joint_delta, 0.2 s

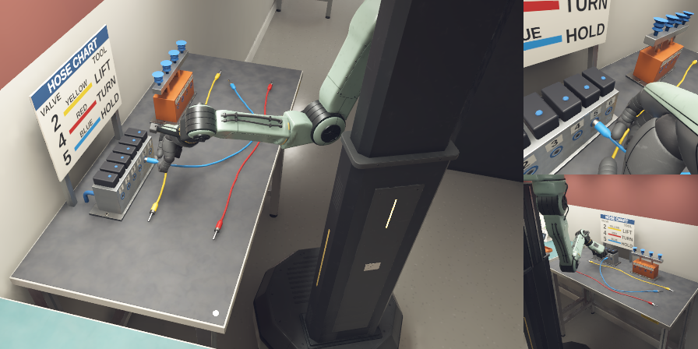R joints -100 14 96 -36 -92 101, 104 574 89, -8 41 -91, 100 2 -8, 15, tips 22 32 128, 23 80 131, 8 52 89, -13 49 78. Torso joints 744. Base. Camera -889 510 976, 71 -16 -69, -18 -98 5

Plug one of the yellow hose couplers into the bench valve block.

R505461537530580405499t500500500i501500500m500500501r500500501 B500500500
